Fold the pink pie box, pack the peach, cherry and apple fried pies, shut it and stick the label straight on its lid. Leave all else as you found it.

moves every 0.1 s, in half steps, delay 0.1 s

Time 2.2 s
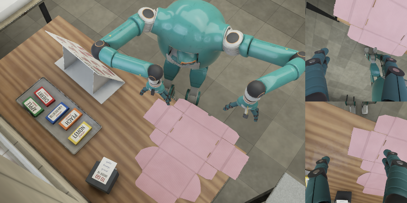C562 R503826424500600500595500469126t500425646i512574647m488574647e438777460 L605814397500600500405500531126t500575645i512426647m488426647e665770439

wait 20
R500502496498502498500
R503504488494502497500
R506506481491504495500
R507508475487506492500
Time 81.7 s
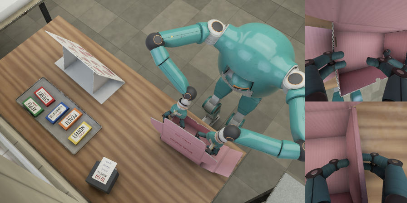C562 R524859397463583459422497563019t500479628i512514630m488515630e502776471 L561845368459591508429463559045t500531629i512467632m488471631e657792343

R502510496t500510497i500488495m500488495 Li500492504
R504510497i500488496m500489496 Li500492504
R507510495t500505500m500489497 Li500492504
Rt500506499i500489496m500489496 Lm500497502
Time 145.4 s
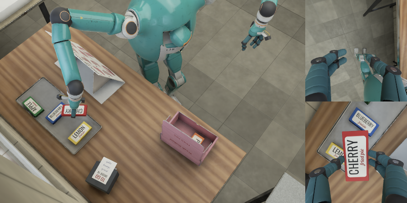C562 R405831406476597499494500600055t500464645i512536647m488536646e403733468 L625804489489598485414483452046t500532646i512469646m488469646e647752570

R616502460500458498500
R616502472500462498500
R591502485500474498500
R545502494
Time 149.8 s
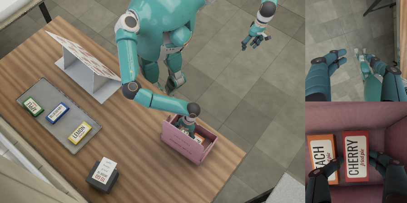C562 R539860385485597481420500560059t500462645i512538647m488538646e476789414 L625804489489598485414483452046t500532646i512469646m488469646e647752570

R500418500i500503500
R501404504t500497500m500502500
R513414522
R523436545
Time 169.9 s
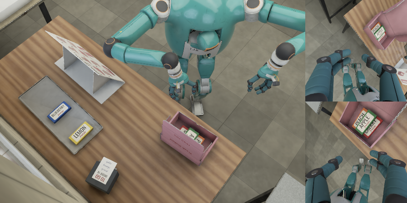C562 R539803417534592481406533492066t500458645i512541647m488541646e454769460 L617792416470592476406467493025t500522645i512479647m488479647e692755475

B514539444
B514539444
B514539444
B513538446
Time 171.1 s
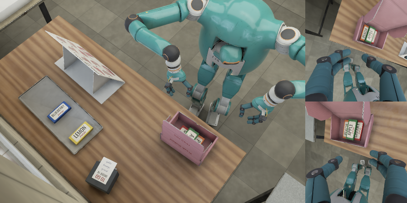C562 R533803418522592468413533536066t500458645i512541647m488541646e478769494 L603792381462592492413467537025t500522645i512479647m488479647e696755400

B508524466
B507521470
B506518473
B505516476
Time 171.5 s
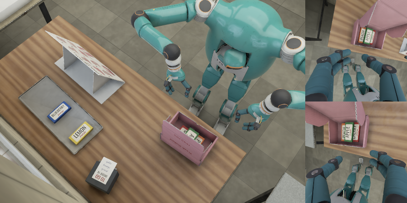C562 R532803418518592466417533545066t500458645i512541647m488541646e485769500 L597792375461592496417467546025t500522645i512479647m488479647e692755383

B504514480
B503511485
B502508489
B502505492
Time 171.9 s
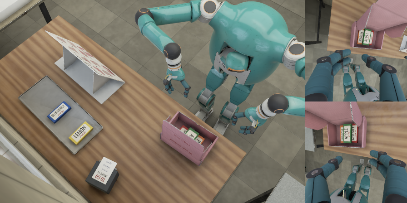C562 R531803419516592465420533550066t500458645i512541647m488541646e490769504 L594792371461592499420467551025t500522645i512479647m488479647e689755373

hold
hold
hold
hold
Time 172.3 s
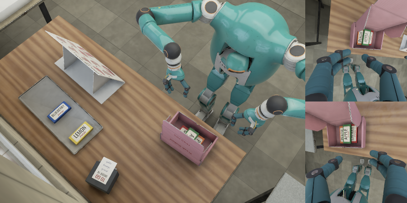C562 R531803419515592464421533551066t500458645i512541647m488541646e490769504 L593792371461592499421467552025t500522645i512479647m488479647e688755372

hold
hold
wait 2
R500506500 L500506500
R500524498502500498500e493530491 L498524498502500498500e492534487
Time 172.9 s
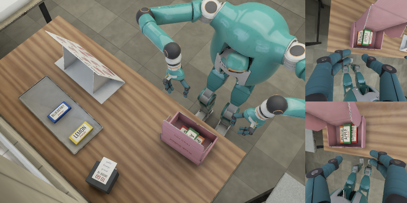C562 R531803419515592464421533551066t500458645i512541647m488541646e490769504 L593792371461592499421467552025t500522645i512479647m488479647e688755372

R498544498e486560482 L496544498e485568476
R498558498504500499500e480578479 L496558498502500496500e485586472
R500548498500500500500e484570484 L498548498500500500500e491580477
R502540500e486562486 L502542502e494570483
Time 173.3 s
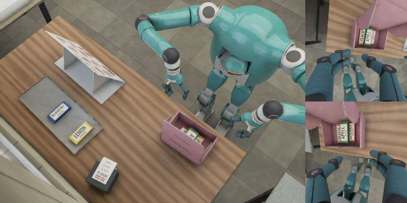C562 R531812419517593466421533552066t500458645i512541647m488541646e488781502 L592801370463593501420468551025t500522645i512479647m488479647e686767368

R502534502e487556488 L502534502e494560485
R502532502e490554487 L502532502e492558487
R500532500e492552487 L500530502e492558487
R500528500498500502500e493548489 L500528500498500502500e491556489
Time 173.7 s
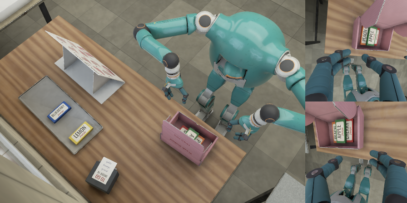C562 R531821419516593466421533552066t500458645i512541647m488541646e485794499 L593810370462593501421467551025t500522645i512479647m488479647e684782364

R500524500e493544489 L500524500e491552489
R502512500e494538485 L500514502e487546490
R502500500e497520490 L500500502e489528491
Re500504496 L500496500500500502500e497510496
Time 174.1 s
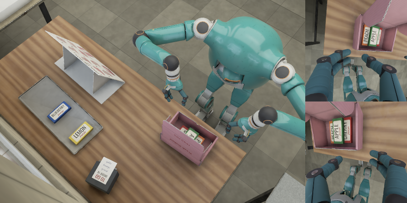C562 R531826419516592465421533551066t500458645i512541647m488541646e484803496 L593815371462592500421467552025t500522645i512479647m488479647e682793362

hold
R500506500500500500500
hold
L486486496500488500500
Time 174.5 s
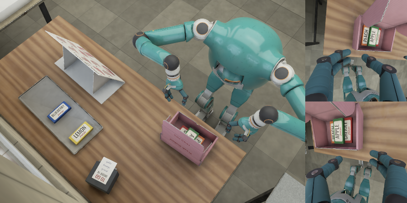C562 R531825419516592465421533551066t500458645i512541647m488541646e484804495 L593814371461592499421467552025t500522645i512479647m488479647e682794362

L457454489501462504500
L434430484501442508500
L424422480501434508500
R496516500495498493500 L422424482501432508500e402442498
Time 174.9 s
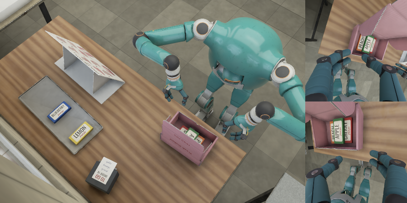C562 R531825419515592464421533551066t500458645i512541647m488541646e484804495 L585805368459591490412464531025t500522645i512479647m488479647e671791359

R488546497485494478500 L422430482503434508500e414422511
R480570496478490467500 L417438484505434509500e415416522
R478576495474490463500 L411452487509434507500e412424529
R480574496476492467500 L407466488513436506500e401440536
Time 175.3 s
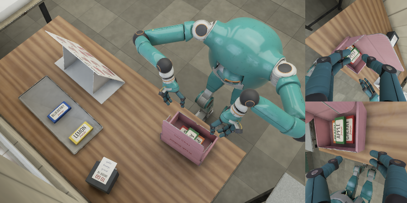C562 R529833418530585458424548544066t500458645i512541647m488541646e483812506 L568790364464589474410459484025t500522645i512479647m488479647e651775361

R484566496479494473500 L403472488515436506500e398446546
R490554497486496482500 L405480488515438506500e397456554
R494540499493500491500 L413486489515444506500
R500532500498500498500 L434502494512458503500
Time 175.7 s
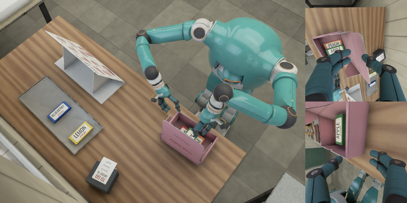C562 R526847417549571448435569532066t500458645i512541647m488541646e487826518 L547783361474592469430461440025t500522645i512479647m488479647e629763370

R502530500 L466526498508478501500
R502530500 L488546499
Rt500505501 L499554496504500500500
R504520500t500508501 L502542498504500499500
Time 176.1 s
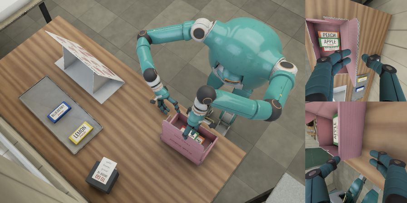C562 R526851417550568446436571530072t500452644i512541647m488541646e488829520 L538787360480594471444465425025t500522645i512479647m488479647e618764375

Rt500510501 L500522498
Rt500513501
Rt500514501
Rt500515501
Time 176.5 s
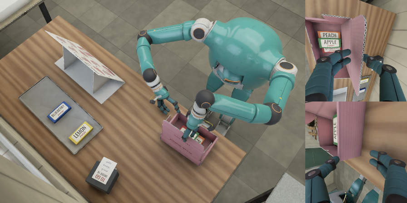C562 R526851417551567446437572530073t500451645i512541647m488541646e488829520 L539793360480594472444466424025t500522645i512479647m488479647e619767374

Rt500516501
Rt500517501
Rt500518501 L499500496
Rt500518500
Rt500519500
Rt500519500
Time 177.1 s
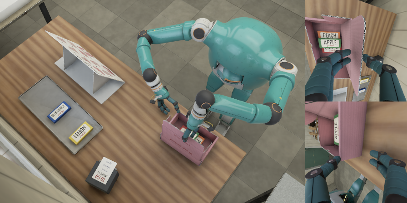C562 R526850416551567446437572529070t500454646i512541647m488541646e488829520 L539793360480594473444466424025t500522645i512479647m488479647e619767374

Rt500520499
Rt500520499 Lt500497500i500503500m500504500
Rt500521499 Lt500496500i500505500m500505500
Lt500496500m500505500
Rt500522498 Lt500496500i500505500m500506500
L498502498t500496500i500505500m500505500
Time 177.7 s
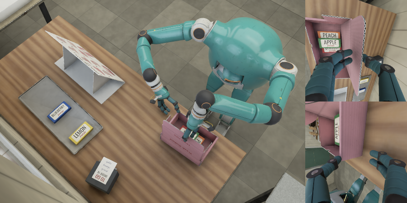C562 R526850416551566446437572529069t500455646i512541647m488541646e488829520 L539792360480594472444466424017t500518645i512484647m488484647e619767374

Rt500522498 Lt500496500i500505500m500506500
Rt500522498 Lt500496500i500505500m500506500
Lt500496500i500505500m500506500
Rt500523497 Lt500496500i500505500m500506500
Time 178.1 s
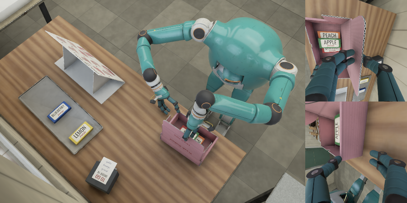C562 R526850416551566446437572529068t500456646i512541647m488541646e488829520 L539793360480594472444466424007t500514645i512489647m488490647e619767374

Lt500496501i500505500
Rt500523497 Lt500498499i500502499m500503498
Rt500523497 Lt500492496i500506497m500508496
Lt500485492i500510495m500512494
Lt500483491i500512494m500514493
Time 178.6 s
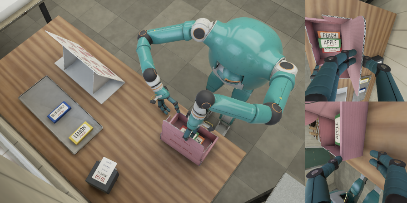C562 R527850416551566446437572529067t500457645i512541647m488541646e488829520 L539793360480594473444466424001t500511645i512493646m488493647e619767374

Rt500523497 L498500498498500502500t500483491m500515493
L506504503482500512500t500484492
L513508510465498524500
L516512514456498531500
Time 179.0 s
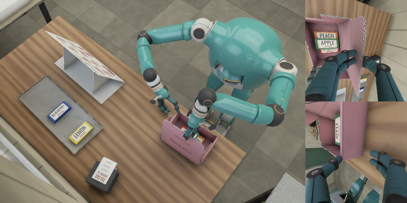C562 R526850416551566445437572529066t500457645i512541647m488541646e488829520 L539793361475590464446456428000t500510645i512494646m488494646e621767372

Rt500523497 L516518514454498533500
L514530514454498531500
L514540514454498531500
L513556512454498531500i500510496m500513494
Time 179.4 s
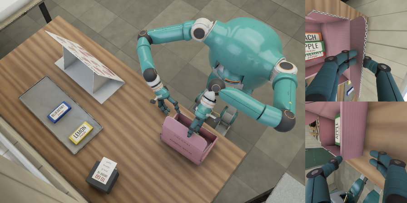C562 R527850416551566445437572529066t500458645i512541647m488541646e488829520 L542795364457564436462423448000t500512645i512495645m488495646e632769367

Rt500523497 L509568509454496533500t500482491i500508497m500510496
L504578502456496531500i500505498m500508497e477548493
L499574496460498529500e470534500
L499550496473500519500e475516505
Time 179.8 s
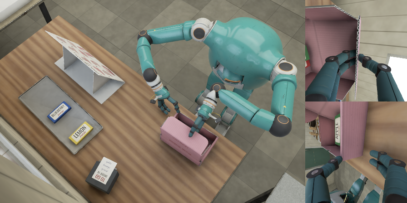C562 R527850416551566445437572529066t500458645i512541647m488541646e488829520 L544806366448527419484404478000t500511645i512496645m488496646e631777365

Rt500524497 L499526496i500509496m500510495
L499510496
hold
Lt500486493i500509496m500510495
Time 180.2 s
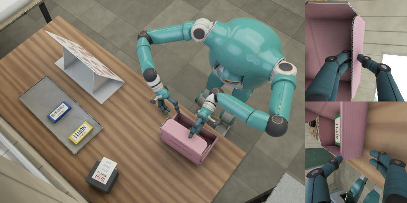C562 R527850416551566445437572529066t500458645i512541647m488541646e488829520 L544810366446517418490401487000t500510644i512495646m488496646e628779365

L500502500505498495500t500494497i500504498m500504498
L505496507511498491500t500501500i500499500m500499500e506478503
L519486523518500486500t500502500i500498500m500498500e513452508
L530478538527500481500t500503500i500497500m500497500e517446510
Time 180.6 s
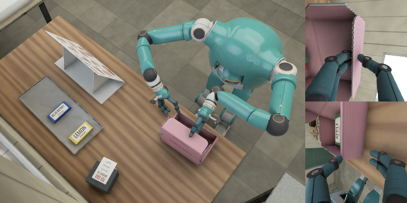C562 R527850416551566445437572529066t500458645i512541647m488541646e488829520 L545809368447523418486403481001t500512644i512494646m488495646e628777366

L526460533535500474500t500503500i500496500m500496500e529446508
L516436518542500469500t500510500i500487500m500486500e537444509
L504420502549500466500t500521500i500480500m500480500e533446512
L491418491551502464500t500526501i500477501m500477501e514456516
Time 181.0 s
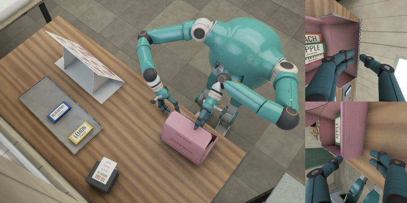C562 R527850416551566445437572529066t500458645i512541647m488541646e488829520 L551799374454554429468416457016t500519645i512486646m488487646e634765368

L477430473548502468500t500518500i500478500m500478500
L465450455542502471500t500508500i500486500
L460470447537500474500
Rt500523498 L457494440533500478500
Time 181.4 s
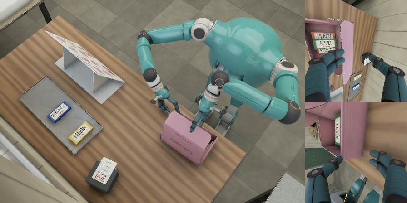C562 R527850416551566445437572529066t500458645i512541647m488541646e488829520 L545785367471586457450448431061t500540645i512462646m488463647e630758372

L457520440529500479500
L466536447527500481500
L476542465524500485500
Rt500523497 L495546491524500485500
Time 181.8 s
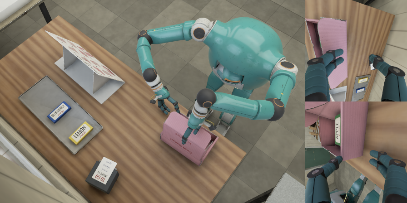C562 R527850416551566445437572529066t500458646i512541647m488541646e488829520 L539790359482595475444470423062t500540645i512462646m488461646e619761376

L509548511524500483500
L514550516524498483500
L512552516522498485500
L507556509520500486500
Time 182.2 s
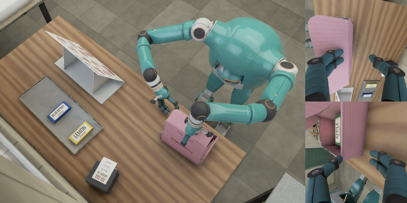C562 R527850416551566445437572529066t500458646i512541647m488541646e488829520 L541800361494600493442491419061t500540645i512462646m488462646e614767377

Rt500522497 L503556504515500490500i500498501
L498540498507500495500
hold
Li500503501m500502501
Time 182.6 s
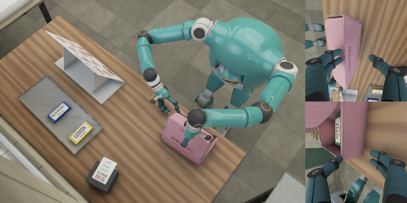C562 R527850416551566445437572529066t500458646i512541647m488541646e488829520 L542806363500600503441503419065t500540645i512458646m488459646e611771377

Lm500503501
L495510493i500504501
L495494491498500500500i500505501m500504501
L495478493494500501500i500506501m500504501
L497466496485500508500
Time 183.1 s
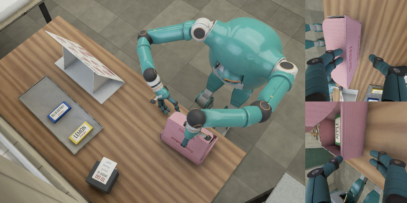C562 R527850416551566445437572529066t500458646i512541647m488541646e488829520 L542805363501600504441504419063t500540645i512460647m488461647e610771378

L500460500474500517500i500503500m500502500
Rt500522496 L501458504465500524500m500499500
L501458506460500529500i500498499
L501456506460500529500
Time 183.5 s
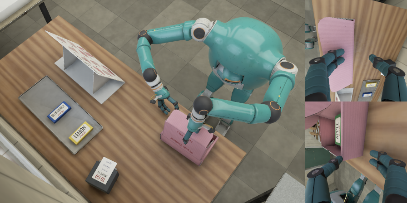C562 R527850416551566445437572529065t500458645i512541647m488541646e488829520 L542796363488598483442479421060t500540645i512464647m488463647e617766375

Rt500521497 L501462506465500526500
L500480502480500514500i500498500
hold
L496502498500500500500
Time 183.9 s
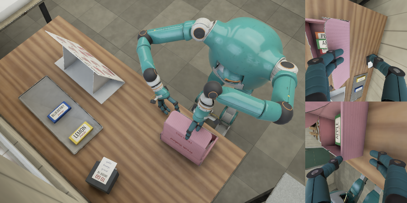C562 R527850416551566445437572529065t500458645i512541647m488541646e488829520 L543789364474589463448455428061t500540645i512462647m488462647e627761372

hold
hold
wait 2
Rt500520498 L496504498
hold
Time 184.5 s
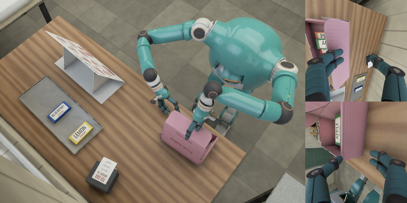C562 R527850416551566445437572529065t500458645i512541647m488541646e488829520 L543789364474589463448455428062t500540645i512461647m488462647e627761372

hold
hold
L498522498513500492500
L500540500526500483500
L505546509526500483500
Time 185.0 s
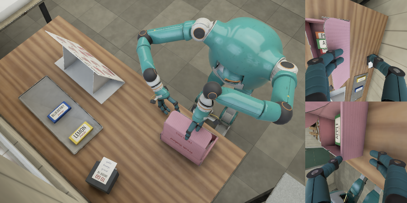C562 R527850416551566445437572529066t500458645i512541647m488541646e488829520 L543791364476591466447458426062t500540645i512461647m488462647e626762372

L512544518520500486500
L514544518513500490500m500499499
L510548513509500493500
L503550504509500493500
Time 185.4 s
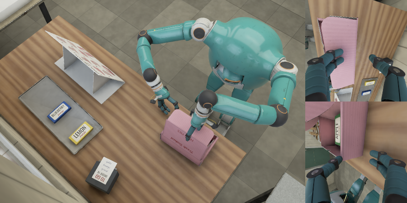C562 R527850416551566445437572529066t500458645i512541647m488541646e488829520 L545800368486597481443476421061t500540645i512461647m488462647e624767371

Rt500521498 L498548498511500493500m500498500
L497534496
L497516496502500498500m500500501
hold
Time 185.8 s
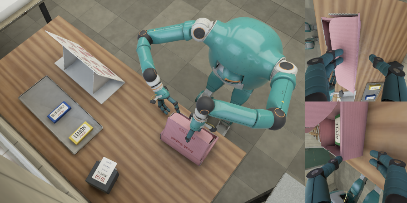C562 R527850416551566445437572529066t500458645i512541647m488541646e488829520 L546808369490599488442484420062t500540645i512461646m488461646e623771370

Li500499501
hold
L498504498t500496500i500504500m500504500
L500506500t500495500i500505500m500505500
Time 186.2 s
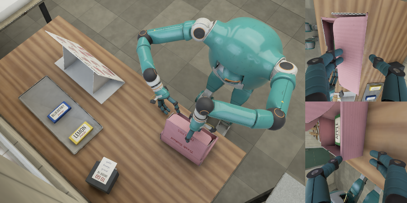C562 R527850416551566445437572529066t500458645i512541647m488541646e488829520 L546809369490599488442485420063t500540645i512460647m488461647e623771370

L502508502t500495500i500505500m500505500
L503508504498500502500t500495500i500505500m500505500
L503508506t500499500i500501500m500501500
L503508504t500495499i500504499m500504499
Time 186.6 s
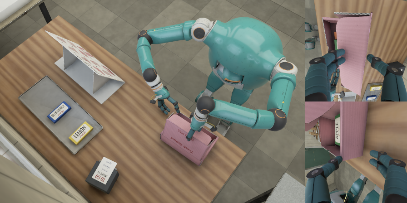C562 R527850416551566445437572529066t500458645i512541647m488541646e488829520 L547810370490599487442484420050t500534645i512466647m488467646e624772369

L505508507t500488498i500509499m500509499
L512514516498500502500t500482496i500514498m500513498
Rt500522498 L519524525496500503500t500485496i500512498
L521536529t500489498e524504489
